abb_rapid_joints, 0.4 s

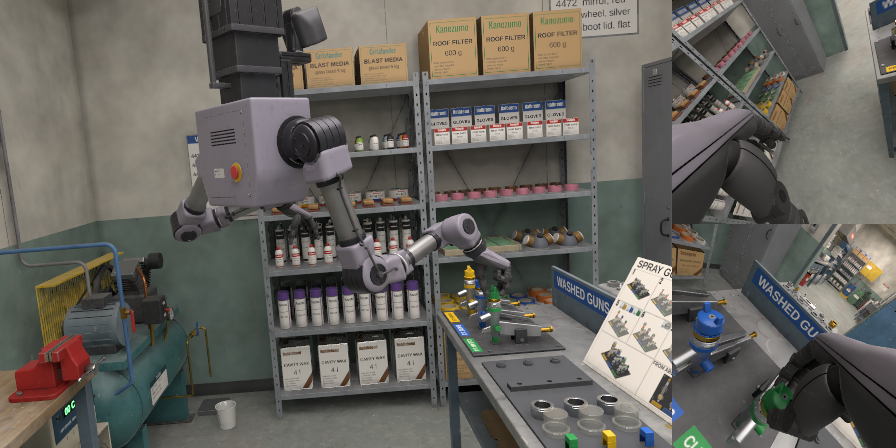R joints 9 5 96 -10 -72 26, 530 -344 160, 0 0 -100, 91 -42 0, 24, tips 15 26 125, 22 65 126, 5 65 125, -12 43 56, -28 40 51. L joints -15 48 137 28 -76 34, 401 362 283, 0 0 -100, -100 0 0, 96, tips 15 12 123, 26 -105 124, 5 -106 125, -16 -106 122, -40 -102 103. Torso joints 654. Base. Camera -763 -1224 583, 63 76 -13, 76 -65 -8
T_ROB_R: MoveAbsJ [9.5,5.2,96.3,-10.2,-71.9,25.7], vmax, fine, tool0;
T_ROB_R: g_MoveTo 23.5;
T_ROB_R: Set_thumb [14.8,26.2,124.6];
T_ROB_R: Set_index [22.0,64.7,125.8];
T_ROB_R: Set_middle [5.0,64.7,124.9];
T_ROB_R: Set_ring [-11.8,42.7,55.8];
T_ROB_R: Set_little [-27.8,40.3,50.7];
T_ROB_L: MoveAbsJ [-15.4,47.6,137.1,27.6,-76.2,33.9], vmax, fine, tool0;
T_ROB_L: g_MoveTo 96.0;
T_ROB_L: Set_thumb [15.0,12.0,123.1];
T_ROB_L: Set_index [25.9,-105.4,124.4];
T_ROB_L: Set_middle [5.0,-106.2,125.3];
T_ROB_L: Set_ring [-16.1,-106.3,121.7];
T_ROB_L: Set_little [-39.7,-102.0,103.2];
Set_torso [654.1];
Set_base [0.0,0.0,0.0];

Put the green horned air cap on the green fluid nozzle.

T_ROB_R: MoveAbsJ [9.6,5.2,96.5,-10.2,-72.3,25.6], vmax, fine, tool0;
T_ROB_R: g_MoveTo 29.6;
T_ROB_R: Set_thumb [14.6,21.8,124.8];
T_ROB_R: Set_index [22.2,68.6,125.9];
T_ROB_R: Set_middle [5.0,68.6,125.0];
T_ROB_R: Set_ring [-11.5,41.9,56.3];
T_ROB_R: Set_little [-27.6,40.4,50.7];
